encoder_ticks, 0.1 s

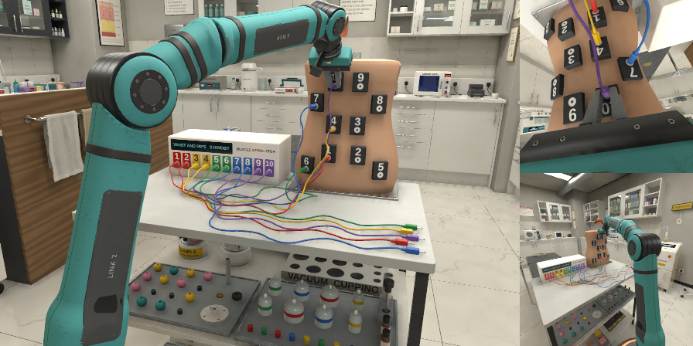R joints 51 10 69 19 59 -27, 637 -602 350, 63 -33 -70, 46 89 0, 15. Camera -531 -265 411, 96 -10 -27, -10 -100 0
2623,2166,2836,2266,2718,1741,15

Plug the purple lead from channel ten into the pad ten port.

2621,2163,2842,2261,2710,1746,27
